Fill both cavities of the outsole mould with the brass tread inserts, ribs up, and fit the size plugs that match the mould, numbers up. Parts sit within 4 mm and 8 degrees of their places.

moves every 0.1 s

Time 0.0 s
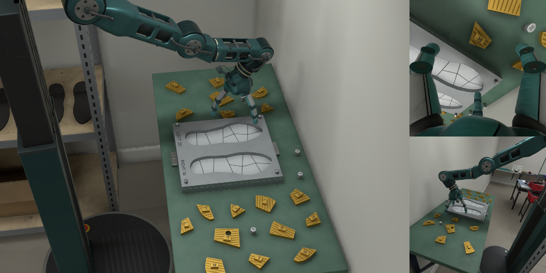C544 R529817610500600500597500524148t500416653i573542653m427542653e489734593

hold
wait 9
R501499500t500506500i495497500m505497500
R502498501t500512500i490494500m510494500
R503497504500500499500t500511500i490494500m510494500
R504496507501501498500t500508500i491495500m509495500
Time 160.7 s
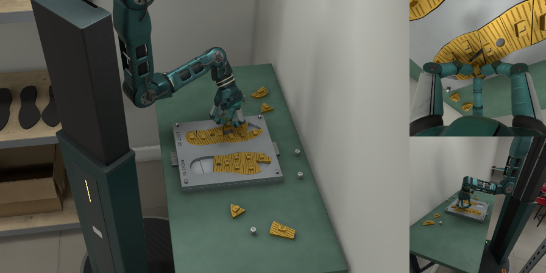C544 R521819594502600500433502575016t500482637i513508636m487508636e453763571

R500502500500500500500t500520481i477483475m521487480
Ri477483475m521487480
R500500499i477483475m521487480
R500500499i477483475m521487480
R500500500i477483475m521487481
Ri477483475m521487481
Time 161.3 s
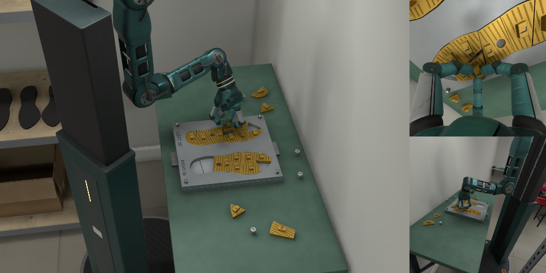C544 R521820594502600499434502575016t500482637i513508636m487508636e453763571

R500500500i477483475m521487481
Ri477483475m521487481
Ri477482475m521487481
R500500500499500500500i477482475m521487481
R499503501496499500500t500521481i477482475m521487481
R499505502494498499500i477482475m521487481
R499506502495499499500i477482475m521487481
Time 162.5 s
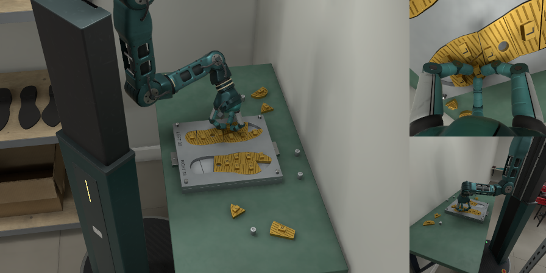C544 R521825594503600493433508574016t500482637i513508637m487508636e455763572

R500504500i478482475m520487482
R500502500i478482475m520487482
R500501500i478482475m520487482
Ri478482475m520487482
Ri478482475m520487482
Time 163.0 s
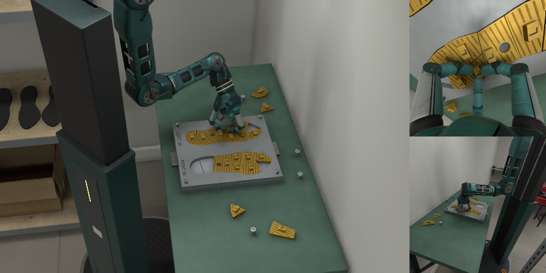C544 R521827594503600493433508574016t500482637i513508637m487508636e455763572

Ri478482475m520487482
Ri478482475m520487482
Ri478482475m520487482
R500500500t500517486i481487483m516490488
Rt500506496i493494495m506496497
R500501500t500499500i500500501m500500501
Rt500498500i501501500m499501500
Rt500498500i502501500m498501500
R500500500t500497500i502501500m498501500
R500498500t500495500i506503500m495503500
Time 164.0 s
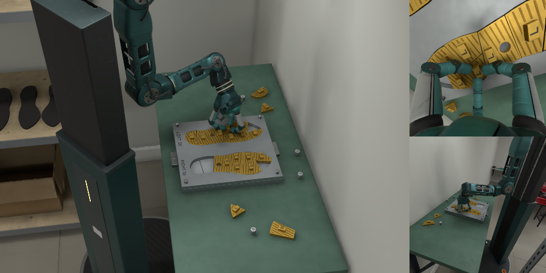C544 R521827594503600493433508574021t500478637i515509637m485509636e455763572

R500495500t500492499i510506499m490506500
R500492500t500494499i508505499m492505500
R500488501500499500500t500497500
R502485504500497500500i501501500
R508486515500491501500t500501500
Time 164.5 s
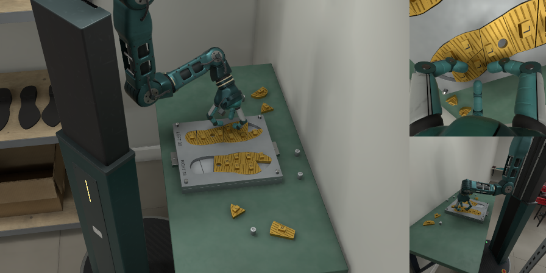C544 R522821596503600493430508571039t500472637i524514636m476514636e455763572

R515489527501484502500
R523494540501476502500
R529498551501471502500
R532500558501469503500
R533500561502469503500
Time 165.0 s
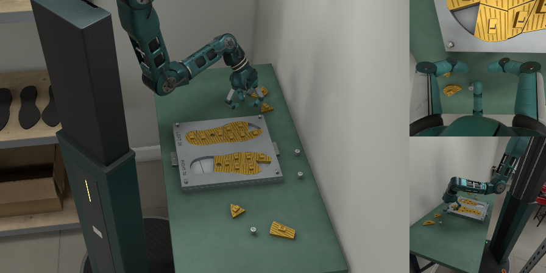C544 R536819620501600495405502531038t500473636i524514636m476514636e467762583

R532501558503471502500
R529503553503474501500
R525505545503479500500
R521507538502483500500
R516509529502487500500
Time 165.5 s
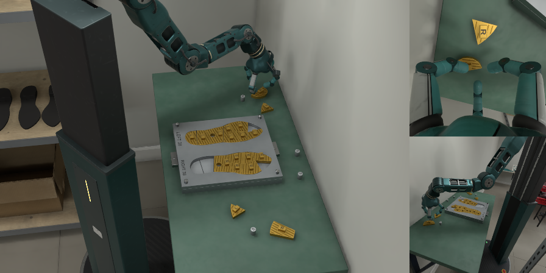C544 R551821644500600498400500491038t500473636i524514636m476514636e484754599

R512510521502490500500
R507510512
R503509506501498500500
R501506502
R500504500
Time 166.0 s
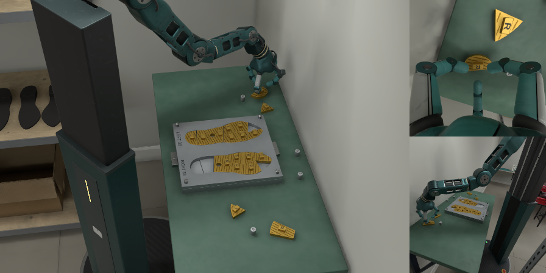C544 R554826649500600500401500484038t500473636i524514636m476514636e489750604

hold
hold
hold
R500507499t500505500i496498500m504498500
R500514499
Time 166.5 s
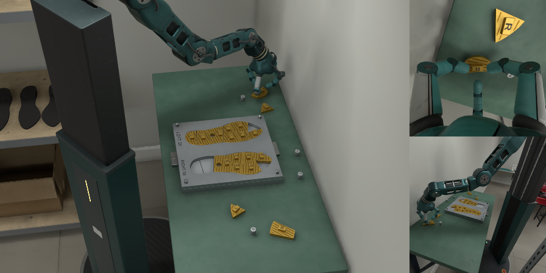C544 R553828649500600500401500484034t500475636i522513636m478513636e489749604

R500514499t500504500i496498500m504498500
R500510500t500503500i496498500m504498500
R500506500t500503500i496498500m504498500
R500503500t500503500i496498500m504498500
R500501500t500503500i496498500m504498500
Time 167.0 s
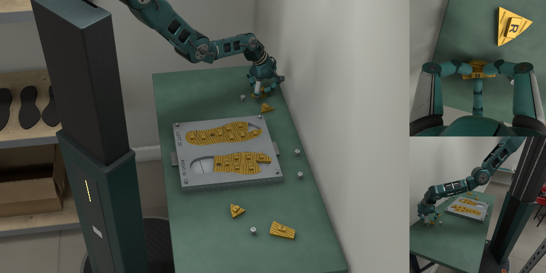C544 R553832649500600500401500484022t500480637i517510636m484509636e491748605

Rt500498500i496498500m504498500
Ri501500500m504498500
Rm504498500
Rt500501499i499499499m501500499
Rt500509495i488493493m510494492
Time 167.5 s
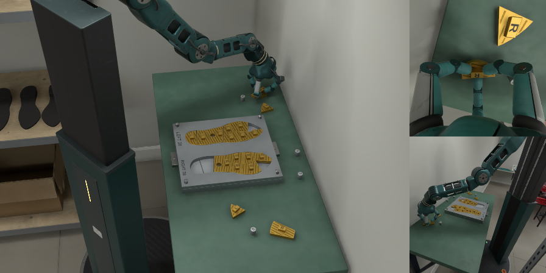C544 R553832649500600500401500484019t500479636i516509636m487507636e491748605

Rt500516490i480488484m518490484
hold
Ri482490486
hold
R500498500
R501488500
R500477499
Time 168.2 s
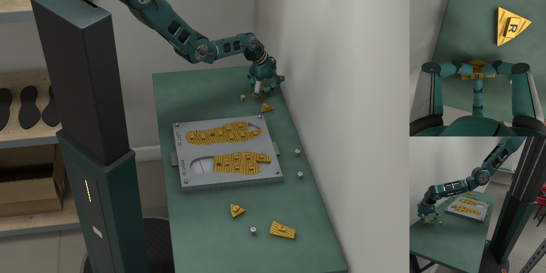C544 R554831649500600500401500484016t500481636i514508636m488507636e491749605

R497468495500502500500
R493464488500504500500t500514490i481489484m518490484
R486471475500509500500t500516489i479488481m520488481
R478482462500515500500t500518487i477487478m522487478
R471492449500521500500t500519486i476486477m523487477
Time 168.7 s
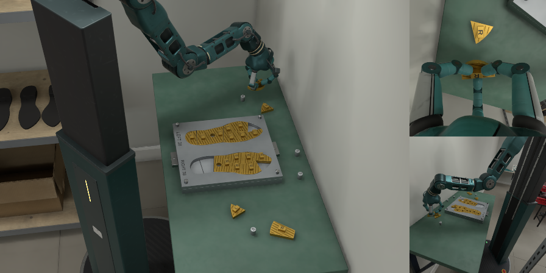C544 R548816639501600500400501497016t500481636i514508636m488507636e480757595

R467497441500524501500
R465500437500527501500
R464501436499530501500
R464501437499531501500
R465501437499533500500
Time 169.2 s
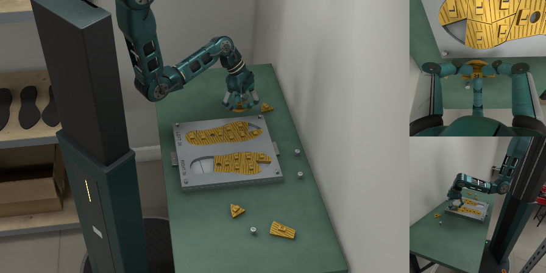C544 R528815608500600501411500545016t500481636i514508636m488507636e460763576

R465501436499536500500
R465500436500539501500
R465500436500543501500
R465501437499546501500
R468501443498546501500
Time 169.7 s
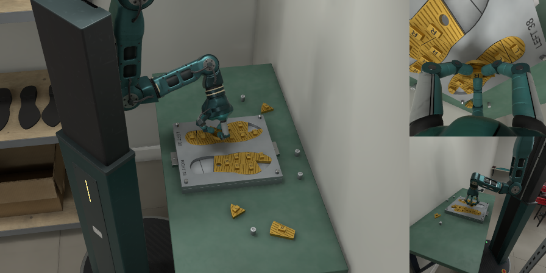C544 R509815575501600502464498593016t500481636i514508636m488507636e441762567

R471502450499544501500
R476503458499539501500
R480504465499533501500
R486506473499526501500
R490507480499520501500
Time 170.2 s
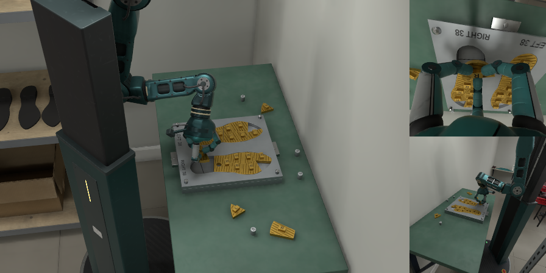C544 R496817554501600502528498596016t500481636i514508636m488507636e435761573

R494506488499512501500
R497505494499506501500
R499504498
hold
R500501500
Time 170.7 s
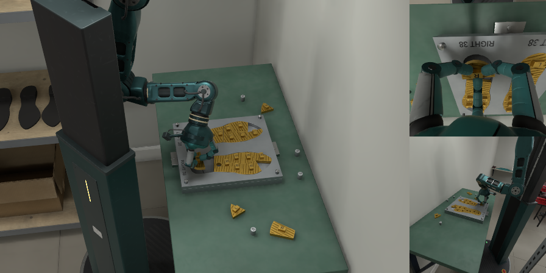C544 R495820551500600501540499592016t500481636i514508636m488507636e436761575

Ri475487477
R500500500i475487477
Ri475487476
Ri475487476
Ri475487476
Ri475487476
Ri475487476
R500501500i475487476
R500506500499501499500i475487476
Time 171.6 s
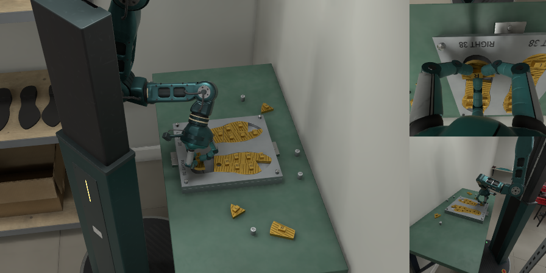C544 R495820551500600501540499592016t500481636i514508636m488507636e436761575

R500511500i475487476
R499511500i475487476
R500507500i475487476
R500505500i475488476
R500505500i475488476
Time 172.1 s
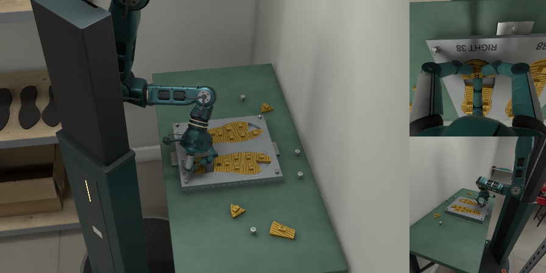C544 R495825551501600500540499592016t500481636i514508636m488507636e436761575

R499504500i475488476
R498502499500499500500i475488476
Ri475488476
Ri475488476
Ri475488476
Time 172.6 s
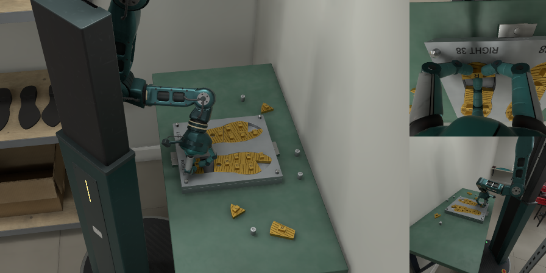C544 R494827551501600500539499592016t500481636i514508636m488507636e436761575

Ri475488476
Ri475488476
Ri475488476
R500500500t500515490i480490483m518490484
R500501501t500505497i492496495m507496495
Rt500499500i500500501m500500501
Rt500498500i501501500m499501500
Rt500498500i502501500m498501500
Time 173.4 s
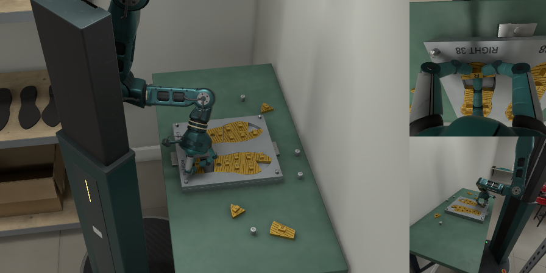C544 R494827551501600500540499592019t500479636i515509636m487508636e436761575

Rt500498500i502501500m498501500
R500499500t500495500i505503500m494504500
R500495500t500492500i508504500m490506500
R500491500t500495500
R501488499t500499500
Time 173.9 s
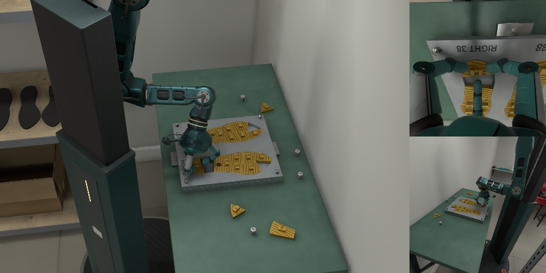C544 R494824551501600500539499592037t500472636i523513636m477513636e435761575

R503485495
R511486486500501500500
R519489476500502500500
R530494463
R538498453
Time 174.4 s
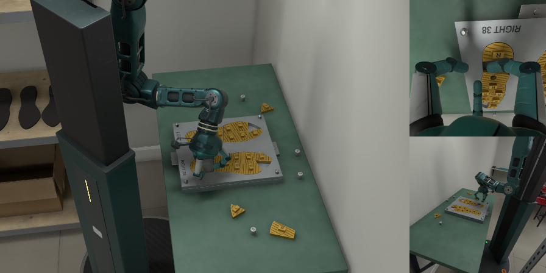C544 R504819538501600501541499591038t500473636i524514636m476514636e445763575

R540500450499499501500
R539501451499497501500
R533503457499496500500
R528506465499496500500
R522509474499497500500
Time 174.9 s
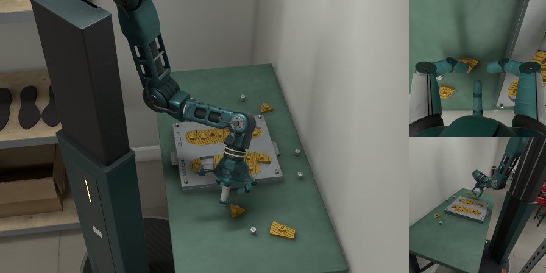C544 R521821515499600501536499593038t500473636i524514636m476514636e469762565

R516511481499498499500
R509511488499499499500
R505510495
R501507499
R500504500
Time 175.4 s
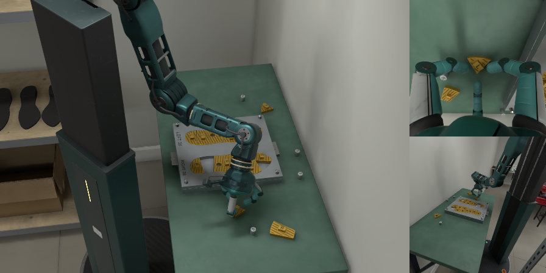C544 R524826510500600500535500594038t500473636i524514636m476514636e474760561

R500502500
hold
hold
R500500500
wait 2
R500507501t500505500i496498500m504498500
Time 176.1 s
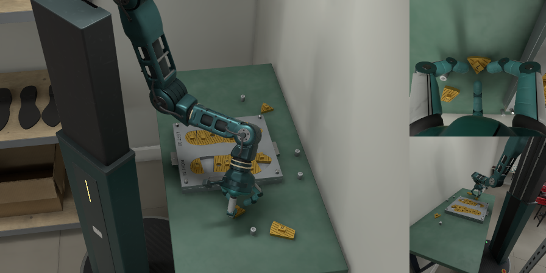C544 R524826510500600500535500594038t500473636i523514636m476514636e474760561

R500514501
R500514500t500504500i496498500m504498500
R500510500t500503500i496498500m504498500
R500506500i496498500m504498500
R500503500t500503500i496498500m504498500
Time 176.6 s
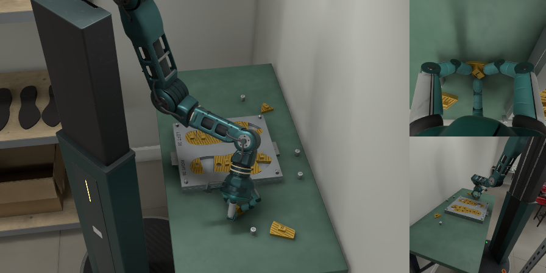C544 R525832511500600500535500594024t500479636i517510636m482510636e475760560

Rt500503500i496498500m504498500
Rt500504500i496498500m504498500
Rt500498500i496498500m504498500
Ri498499500m500500499
Rt500507496i490494493m510494493
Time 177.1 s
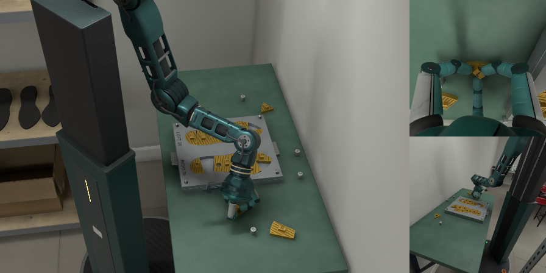C544 R525832511500600500535500594019t500479636i514508637m485508637e475760560

Rt500516490i481489483m519489484
Rt500520486i476486475m525486476
Rt500518487m525485475
hold
hold
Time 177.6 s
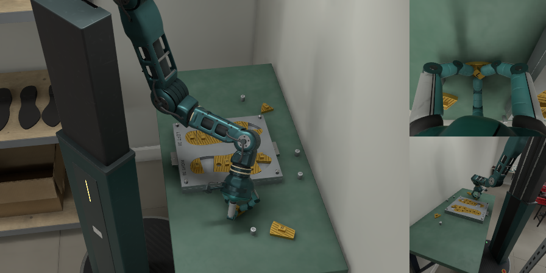C544 R524832511500600500535500594016t500483635i513508636m485508636e475760560

R500488500
R500476501
R501467506499504499500
R501464514499511498500
R503470527498522494500
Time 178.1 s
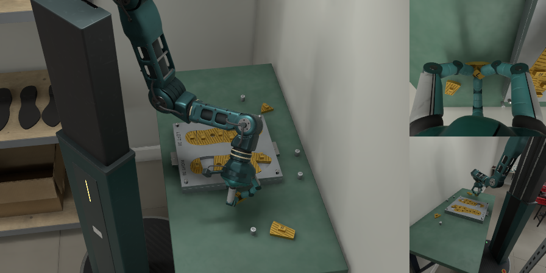C544 R525818514503600498545500589016t500483635i513508636m485508636e473761562

R506479539496531490500
R506485545496535482500
R505489546497535474500
R504491546501533470500
R504491546507532469500
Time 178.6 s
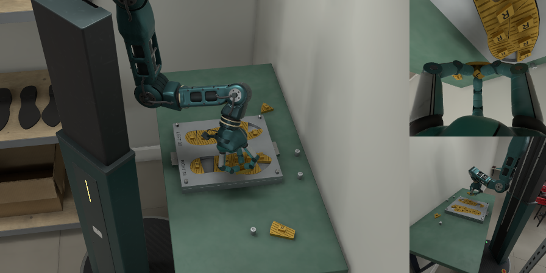C544 R530811538538591482584475548016t500483635i513508636m485508636e461763571

R506493549517533471500
R508496554526534475500
R510498558534534483500
R511500561539534492500
R512501560538535502500i475487475m526486474
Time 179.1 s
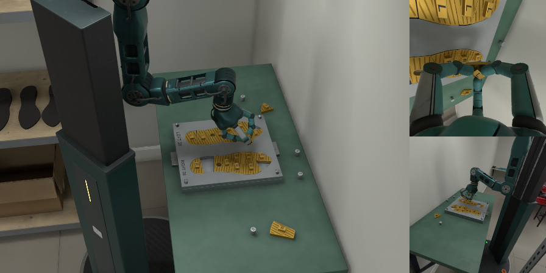C544 R536809568557582493577444469016t500483635i513508636m485508636e451763573

R511504556534535512500i475487475m526486474
R511510550526533521500i475487475m526486474
R511515544518531526500i475487475m526487474
R510516538511527526500i475487475m526487474
R507514531505523524500i475487475m526487474
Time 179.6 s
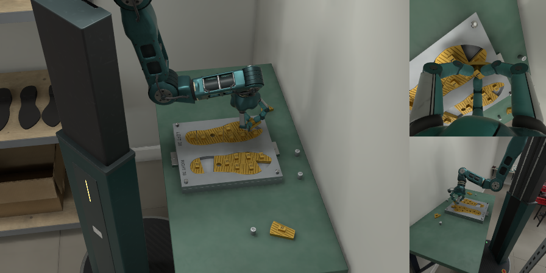C544 R541816591521598500555488417016t500483635i513508636m485508636e470762573

R505510521500517520500i475487475m526487474
R503507513498511515500i475488475m526487474
R501505506499505509500i475488475m526487474
R500503502500502505500i475488475m526487474
R500502500i475488475m526487474
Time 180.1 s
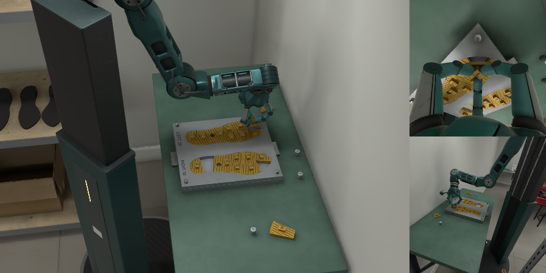C544 R541819596500600497544497410016t500483635i513508636m485508636e483759575

R501502500i475488475m527487474
Ri475488475m527487474
Ri475488475m527487474
R500500500i475488475m527487474
Ri475488475m527487474
Ri475488475m527487474
Ri474488475m527487474
Ri474488475m527487474
Rt500517488i474488475m527487474
R500500500i474488475m527487474
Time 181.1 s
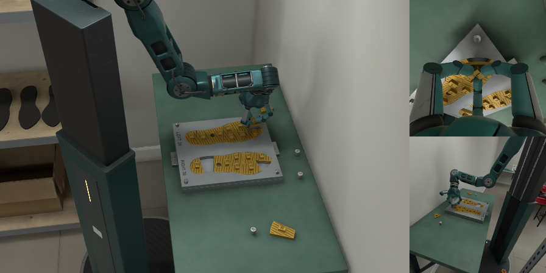C544 R542820596501600497544497410016t500483635i513508636m485508636e483758575

R500503500499501501500i474488475m527487474
R500506499i474488475m527487474
R500507499i474488475m527487474
R500507500i474488475m527487474
R500506500i474488475m527487473
